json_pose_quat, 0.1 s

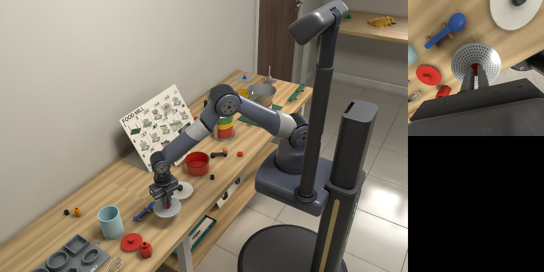R 414 443 93, 0 0 -100, -32 -95 0, 11. Base. Camera -359 1170 1182, 49 -64 -59, -82 -58 -5
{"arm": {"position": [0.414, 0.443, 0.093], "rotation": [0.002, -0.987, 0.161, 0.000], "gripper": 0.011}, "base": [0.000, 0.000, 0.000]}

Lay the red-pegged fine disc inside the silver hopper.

{"arm": {"position": [0.414, 0.443, 0.124], "rotation": [0.001, -0.987, 0.161, 0.001], "gripper": 0.000}}
